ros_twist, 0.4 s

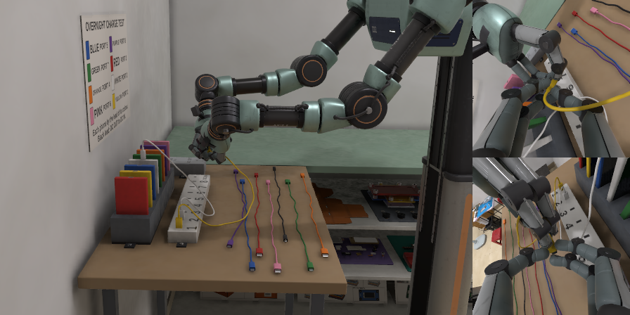R 586 3 1002, -4 72 -70, 86 -32 -39, 3, tips 0 -11 130, 12 13 131, -12 4 129. L 595 22 1022, 14 -79 -60, -57 43 -70, 0, tips 0 7 144, 12 -9 147, -12 4 143. Base. Camera 640 1396 1398, -8 -96 -27, -100 8 1

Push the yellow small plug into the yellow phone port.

right_twist: {linear: {x: 0.000, y: 0.000, z: 0.000}, angular: {x: 0.00, y: 0.00, z: 0.00}}
right_gripper: {position: 0.000}
right_thumb: {thumb_x: 0.000, thumb_y: 0.000, thumb_z: 0.000}
right_index: {index_x: 0.000, index_y: 0.000, index_z: 0.000}
right_middle: {middle_x: 0.000, middle_y: 0.000, middle_z: 0.000}
left_twist: {linear: {x: -0.001, y: -0.004, z: -0.004}, angular: {x: 0.00, y: 0.00, z: 0.00}}
left_gripper: {position: 0.000}
left_thumb: {thumb_x: 0.000, thumb_y: 0.000, thumb_z: 0.000}
left_index: {index_x: 0.000, index_y: 0.000, index_z: 0.000}
left_middle: {middle_x: 0.000, middle_y: 0.000, middle_z: 0.000}
cmd_vel: {linear: {x: 0.000, y: 0.000}, angular: {z: 0.000}}
